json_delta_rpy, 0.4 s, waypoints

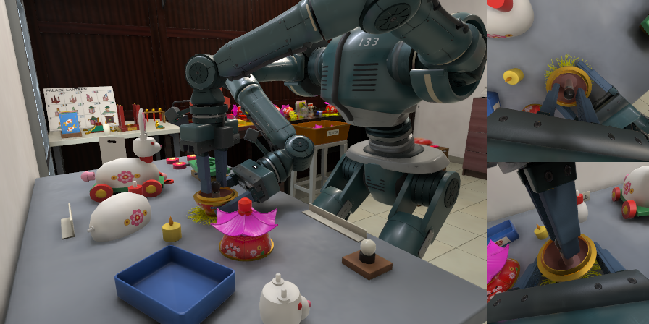R 537 45 22, 91 -15 -39, -16 -99 1, 84. L 537 45 64, -1 0 -100, -95 -30 1, 31. Base. Camera 798 576 262, -51 -82 -26, -85 53 -3

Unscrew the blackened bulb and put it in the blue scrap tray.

{"right": {"position": {"x": 0.0, "y": 0.2, "z": 0.0}, "grip": 0.67}, "left": {"position": {"x": 0.1, "y": 0.0, "z": -1.6}, "rotation": {"roll": -0.5, "pitch": -0.2, "yaw": -48.7}}, "base": {"forward": -0.1, "left": 0.0, "turn_left": 0.0}}
